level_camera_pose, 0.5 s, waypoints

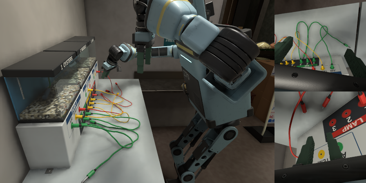R -220 400 1099, -44 87 23, -45 1 -89, 27. L 32 171 603, 1 100 0, -27 0 -96, 110. Base. Camera 545, 1 42 91, 100 -3 0
R445600525456587523455501411027 L508543401501600500473500404110 B500500500

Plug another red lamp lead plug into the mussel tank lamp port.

R450608510465587535432502427027
